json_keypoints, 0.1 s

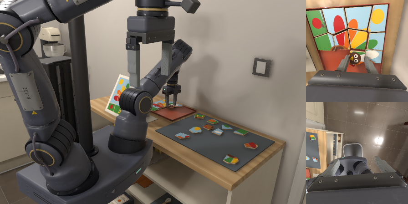R 354 -129 454, 0 0 -100, 0 -100 0, 110. L -50 710 35, 0 0 -100, 39 92 0, 48. Base. Camera 644 -570 587, -51 79 -35, 84 55 2
{"right": {"points": [353.8, -128.9, 573.5, 353.7, -64.0, 453.5, 353.6, -194.0, 453.6]}, "left": {"points": [-49.8, 710.4, 155.0, -36.7, 741.3, 34.9, -62.9, 679.1, 35.1]}, "base": [0.0, 0.0, 0.000]}

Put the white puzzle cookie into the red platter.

{"right": {"points": [353.6, -129.0, 573.6, 353.5, -64.0, 453.6, 353.5, -194.0, 453.6]}, "left": {"points": [-49.4, 710.4, 148.1, -37.2, 739.0, 28.0, -61.8, 681.2, 28.2]}}
